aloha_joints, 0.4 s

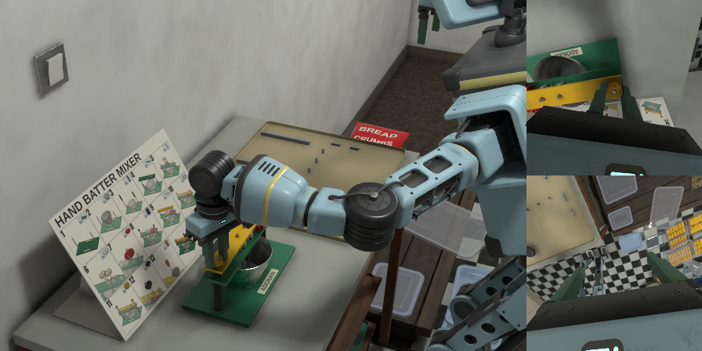R joints 11 126 26 117 126 -83 37, 383 -347 346, 0 0 -100, 0 -100 0, 110. L joints 86 74 -57 71 -99 95 160, 467 618 153, 0 -1 -100, 26 97 -1, 26. Torso joints 441. Base. Camera -191 1535 1067, 43 -73 -53, -86 -52 1
[1.507, 1.285, -0.990, 1.243, -1.725, 1.665, 2.793, 0.23, 0.188, 2.206, 0.450, 2.043, 2.205, -1.445, 0.644, 1.00, 0.441, 0.000, 0.000, 0.000]

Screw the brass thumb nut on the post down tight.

[1.508, 1.285, -0.991, 1.244, -1.726, 1.667, 2.630, 0.20, 0.188, 2.206, 0.450, 2.043, 2.205, -1.445, 0.644, 1.00, 0.441, 0.000, 0.000, 0.000]
